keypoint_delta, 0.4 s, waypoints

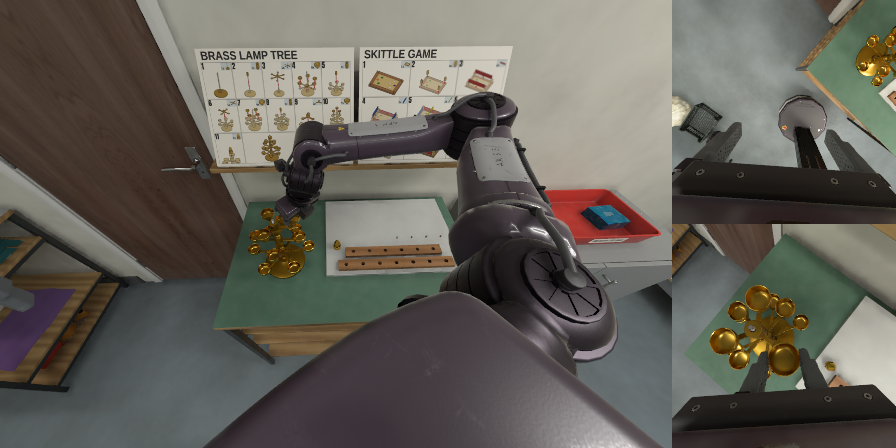R -125 494 441, -29 92 28, 70 0 72, 39. L -406 250 59, 0 100 0, 78 0 62, 110. Base. Head -39 50. Camera 752, 0 77 64, 100 0 0

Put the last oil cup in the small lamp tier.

R484506502527500528473500472 L501500499499501501499501501 B500500500 E501499
